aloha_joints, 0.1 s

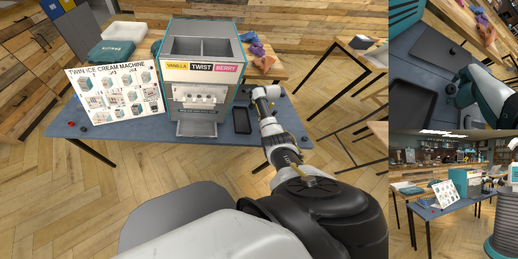R joints 34 38 56 24 -55 15, 541 -613 745, 0 0 -100, 84 -54 0, 24, tips 15 20 124, 15 74 125, 6 43 74, -10 40 66, -21 39 59. Torso joints 278. Base. Head -20 52. Camera 105 -31 1364, 51 -21 -84, -34 -94 3
[0.598, 0.671, 0.973, 0.418, -0.951, 0.256, 0.25, 0.015, 0.020, 0.124, 0.015, 0.074, 0.125, 0.006, 0.043, 0.074, -0.010, 0.040, 0.066, -0.021, 0.039, 0.059, 0.278, 0.000, 0.000, 0.000, -0.349, 0.902]

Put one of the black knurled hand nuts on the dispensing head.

[0.598, 0.671, 0.973, 0.418, -0.952, 0.256, 0.17, 0.015, 0.024, 0.124, 0.015, 0.069, 0.125, 0.006, 0.043, 0.074, -0.010, 0.040, 0.065, -0.021, 0.039, 0.059, 0.278, 0.000, 0.000, 0.000, -0.350, 0.902]
